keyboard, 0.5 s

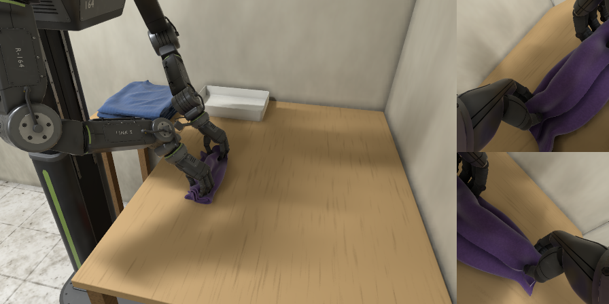R -79 590 733, 2 100 -1, 98 -2 -19, 13, tips 13 29 103, 18 55 105, 3 55 105, -11 53 102, -23 52 92. L -40 591 897, 1 100 -1, -95 1 32, 13, tips 14 -28 104, 18 -53 105, 3 -53 104, -11 -51 103, -24 -50 92. Base. Camera 612, 0 54 84, 100 0 0

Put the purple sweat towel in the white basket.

R> d2 r23 x13 thumb 0 1 0 middle 0 -2 -1 ring 0 -2 0 little 0 -2 0 L> d1 r24 s1 x12
